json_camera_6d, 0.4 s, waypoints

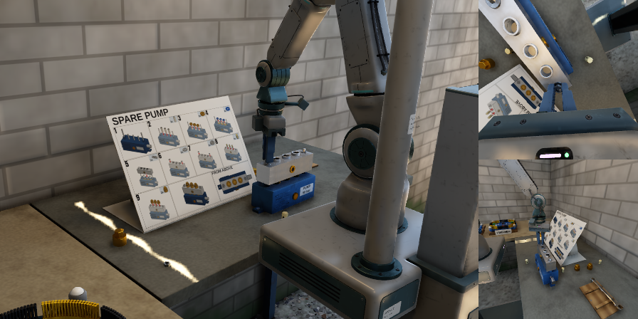R 77 -7 1345, -4 94 34, 27 33 -90, 12. Base. Camera 587, 4 -94 -33
{"arm": {"position": [0.077, -0.007, 1.345], "rotation": [0.961, -0.059, 0.270, 0.274, 0.333, -0.902], "gripper": 0.012}, "base": [0.000, 0.000, 0.000]}

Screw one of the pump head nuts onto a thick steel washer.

{"arm": {"position": [0.077, -0.005, 1.346], "rotation": [0.991, 0.075, -0.109, -0.128, 0.325, -0.937], "gripper": 0.007}, "base": [0.000, 0.000, 0.000]}
